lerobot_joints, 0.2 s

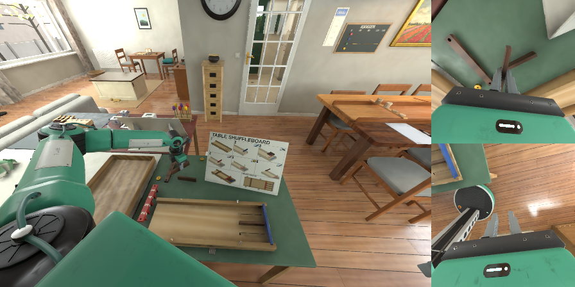R joints 63 80 -52 135 95 -102 31, 384 -356 341, 0 1 -100, 40 -92 0, 24. L joints 76 68 -101 95 -99 66 7, 539 462 93, 0 1 -100, -40 -92 0, 9. Torso joints 740. Base. Head 26 40. Camera 130 38 740, 69 33 -65, 43 -90 0
{"right_j1.pos": 63.4, "right_j2.pos": 79.7, "right_j3.pos": -51.5, "right_j4.pos": 135.1, "right_j5.pos": 95.5, "right_j6.pos": -101.5, "right_j7.pos": 31.2, "right_grip.pos": 22, "left_j1.pos": 75.7, "left_j2.pos": 67.7, "left_j3.pos": -101.2, "left_j4.pos": 95.4, "left_j5.pos": -98.7, "left_j6.pos": 66.4, "left_j7.pos": 6.8, "left_grip.pos": 8, "t1.pos": 739.7, "forward.pos": 0.0, "left.pos": 0.0, "turn_left.pos": 0.0, "pan.pos": 25.7, "tilt.pos": 40.2}

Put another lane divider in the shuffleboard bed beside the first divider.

{"right_j1.pos": 63.5, "right_j2.pos": 79.5, "right_j3.pos": -51.5, "right_j4.pos": 135.0, "right_j5.pos": 95.5, "right_j6.pos": -101.6, "right_j7.pos": 31.2, "right_grip.pos": 22, "left_j1.pos": 76.5, "left_j2.pos": 72.0, "left_j3.pos": -101.5, "left_j4.pos": 105.9, "left_j5.pos": -101.2, "left_j6.pos": 68.2, "left_j7.pos": 9.2, "left_grip.pos": 0, "t1.pos": 739.1, "forward.pos": 0.0, "left.pos": 0.0, "turn_left.pos": 0.0, "pan.pos": 25.6, "tilt.pos": 40.1}
